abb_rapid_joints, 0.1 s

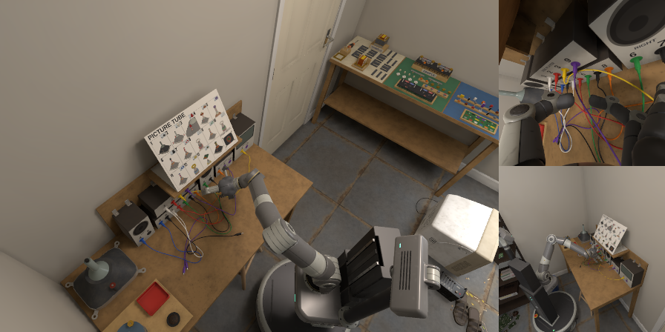R joints -6 38 -66 108 80 81 15, 650 -340 155, 84 6 -54, -42 -56 -72, 23, tips 0 -24 158, 30 125 156, 0 22 160, -30 125 157. Torso joints 532. Camera 452 419 1460, 0 -59 -81, -99 -9 7
MoveAbsJ [-5.7,37.6,-66.3,108.0,80.4,80.6,14.6], vmax, fine, tool0;
g_MoveTo 22.6;
Set_thumb [0.0,-24.3,157.8];
Set_index [30.3,125.1,156.4];
Set_middle [0.0,21.6,159.8];
Set_ring [-30.3,124.6,156.9];
Set_torso [532.5];

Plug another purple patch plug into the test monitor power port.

MoveAbsJ [-7.3,37.9,-66.8,108.1,80.4,80.9,14.5], vmax, fine, tool0;
g_MoveTo 22.7;
Set_thumb [0.0,-24.1,157.9];
Set_index [30.3,125.0,156.5];
Set_middle [0.0,21.7,159.7];
Set_ring [-30.3,124.5,157.0];
